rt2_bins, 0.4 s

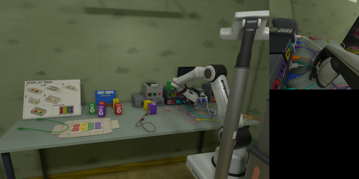R 691 -121 855, 37 -18 -91, -44 -90 0, 0, tips 25 55 152, 26 80 153, 9 61 102, -14 58 91, -30 56 82. Base. Camera -563 670 1391, 94 -21 -27, -21 -98 1

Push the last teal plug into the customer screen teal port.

0 131 129 119 128 128 128 249 128 128 128 128 129 128 128 128 128 128 128 128 128 128 128 128 128 128
